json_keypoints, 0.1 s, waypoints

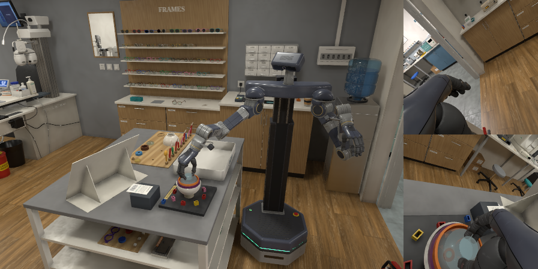R 652 -524 983, -1 1 -100, 67 -74 -1, 32, tips 15 21 124, 24 69 125, 7 68 125, -10 43 56, -22 42 51. L 416 289 1063, 22 3 -98, -96 -17 -22, 96, tips 15 12 123, 21 -106 124, 4 -106 125, -13 -107 122, -28 -104 102. Base. Camera 1805 -231 1688, -91 -17 -38, -18 98 -2
{"right": {"points": [653.4, -525.2, 1102.5, 634.8, -504.4, 982.9, 669.9, -543.0, 982.1], "thumb": [15.2, 21.3, 124.2], "index": [23.8, 68.7, 125.4], "middle": [6.5, 68.2, 125.2], "ring": [-10.0, 43.4, 55.6], "little": [-21.8, 41.6, 50.8]}, "left": {"points": [390.3, 284.8, 1180.3, 360.6, 278.9, 1050.5, 472.1, 298.1, 1076.0], "thumb": [15.0, 12.0, 123.1], "index": [21.1, -105.7, 124.2], "middle": [4.0, -106.2, 125.3], "ring": [-12.5, -106.9, 121.5], "little": [-28.2, -104.4, 102.2]}, "base": [0.0, 0.0, 0.000]}

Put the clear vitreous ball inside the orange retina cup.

{"right": {"points": [653.0, -523.7, 1100.5, 639.3, -509.1, 980.6, 665.6, -538.1, 980.5], "thumb": [15.2, 21.7, 124.3], "index": [23.8, 68.8, 125.5], "middle": [6.4, 68.2, 125.2], "ring": [-10.2, 43.7, 55.4], "little": [-21.1, 40.7, 51.6]}, "left": {"points": [390.7, 285.3, 1180.4, 360.7, 279.0, 1050.7, 472.2, 298.8, 1075.8]}, "base": [-0.1, 0.3, 0.000]}
